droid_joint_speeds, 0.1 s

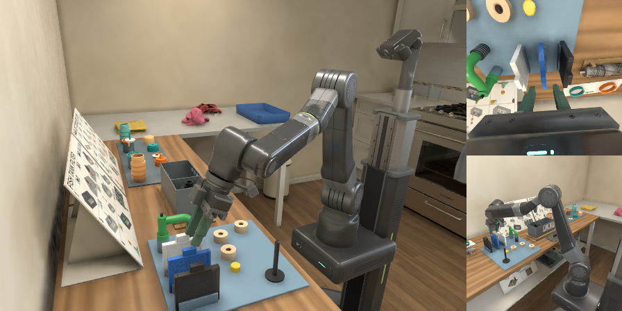R joints -23 32 68 -14 57 32, 678 141 150, 44 -3 -90, 8 100 0, 35. Torso joints 341. Base. Camera 908 745 573, -45 -83 -34, -88 47 3

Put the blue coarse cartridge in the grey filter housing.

[0.02, 0.09, 0.10, -0.02, -0.18, 0.03, 0.68, -0.001, 0.000, 0.000, 0.00]
